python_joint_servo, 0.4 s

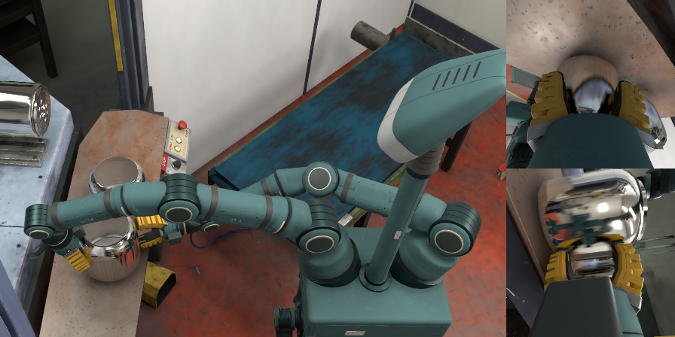R joints -57 107 43 50 104 28 100, 134 641 359, -30 95 1, 0 -1 100, 62. L joints 95 43 3 47 7 87 24, 52 792 380, 16 -29 -94, 88 47 0, 66. Torso joints 26. Camera -855 435 1812, 65 -6 -76, -2 -100 6
right.servo_j([-0.994, 1.860, 0.752, 0.871, 1.810, 0.481, 1.749])
right.gripper.move(0.062)
left.servo_j([1.659, 0.750, 0.059, 0.821, 0.122, 1.526, 0.415])
left.gripper.move(0.066)
torso.move(0.026)

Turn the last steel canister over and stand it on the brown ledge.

right.servo_j([-0.994, 1.857, 0.754, 0.872, 1.806, 0.477, 1.754])
right.gripper.move(0.076)
left.servo_j([1.653, 0.746, 0.054, 0.821, 0.120, 1.530, 0.421])
left.gripper.move(0.076)
